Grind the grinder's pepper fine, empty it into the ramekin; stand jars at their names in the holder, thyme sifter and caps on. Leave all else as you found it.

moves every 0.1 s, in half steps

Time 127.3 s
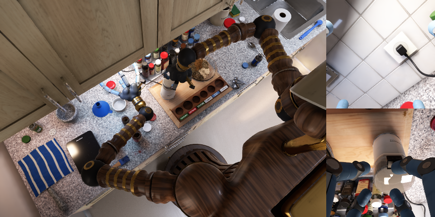C570 R519775395490599513402488518055t500463679i538500679m500537679r462500679e621707430 L439779402442495581581499558195t500610679i610500679m500391679r390500679e430741263

hold
hold
hold
hold
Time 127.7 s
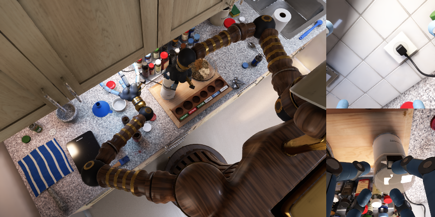C570 R519775395490599513402488518055t500463679i539500679m500537679r462500679e620707430 L439779402442495581581499558195t500610679i610500679m500391679r390500679e430741263

Ri510500504
hold
hold
hold
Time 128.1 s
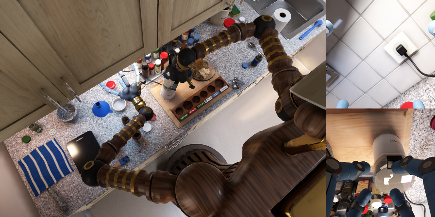C570 R519775395490599513402488518055t500463679i538500679m500537679r462500679e620707430 L439779402442495581581499558195t500610679i610500679m500391679r390500679e430741263

Ri510500504
Ri509500504
hold
hold
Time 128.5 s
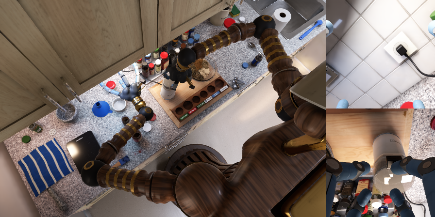C570 R519775395490599513402488518055t500463679i537500679m500537679r462500679e620707430 L439779402442495581581499558195t500610679i610500679m500391679r390500679e430741263

hold
hold
hold
hold
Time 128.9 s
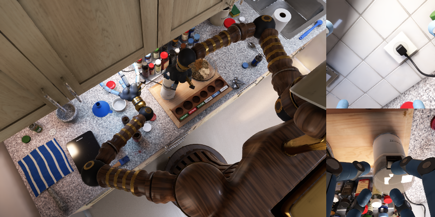C570 R519776395490599513402488518055t500463679i537500679m500537679r462500679e620707430 L439779402442495581581499558195t500610679i610500679m500391679r390500679e430741263

hold
Ri510500505
hold
hold
